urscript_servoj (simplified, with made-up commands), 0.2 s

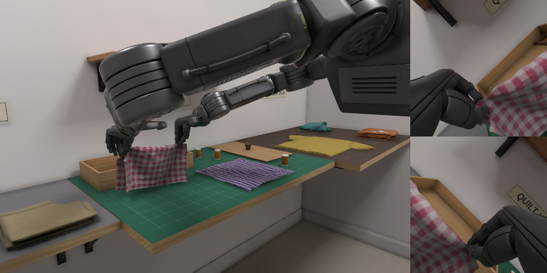R joints 77 0 -103 69 19 -60 92, 639 103 142, 37 5 -93, 92 11 37, 0, tips 14 32 104, 19 42 106, 3 37 105, -11 38 102, -24 40 92. L joints 54 59 -70 92 26 -31 54, 637 308 143, 37 -4 -93, -92 10 -37, 0, tips 16 -36 102, 17 -47 104, 4 -36 105, -11 -38 103, -24 -40 91. Torso joints 774. Base. Camera -119 656 336, 73 -65 -19, -67 -75 -2
right: servoj([1.3450, 0.0084, -1.7987, 1.2128, 0.3241, -1.0484, 1.6125])
right: rq_move(255)
right: set_thumb([0.014, 0.032, 0.104])
right: set_index([0.019, 0.042, 0.106])
right: set_middle([0.003, 0.037, 0.105])
right: set_ring([-0.011, 0.038, 0.102])
right: set_little([-0.024, 0.040, 0.092])
left: servoj([0.9439, 1.0325, -1.2224, 1.6017, 0.4605, -0.5345, 0.9470])
left: rq_move(255)
left: set_thumb([0.016, -0.036, 0.102])
left: set_index([0.017, -0.047, 0.104])
left: set_middle([0.004, -0.036, 0.105])
left: set_ring([-0.011, -0.038, 0.103])
left: set_little([-0.024, -0.040, 0.091])
set_torso([0.774])
set_base([0.000, 0.000, 0.0000])

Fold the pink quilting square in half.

right: servoj([1.3033, 0.0187, -1.8624, 1.2812, 0.1683, -1.1081, 1.7517])
right: set_thumb([0.014, 0.045, 0.099])
right: set_index([0.017, 0.032, 0.101])
right: set_middle([0.004, 0.033, 0.103])
right: set_little([-0.023, 0.040, 0.092])
left: servoj([0.7495, 1.0508, -1.0929, 1.6572, 0.1790, -0.4815, 1.1374])
left: set_thumb([0.014, -0.043, 0.100])
left: set_index([0.017, -0.042, 0.102])
left: set_middle([0.004, -0.034, 0.103])
left: set_little([-0.023, -0.040, 0.091])
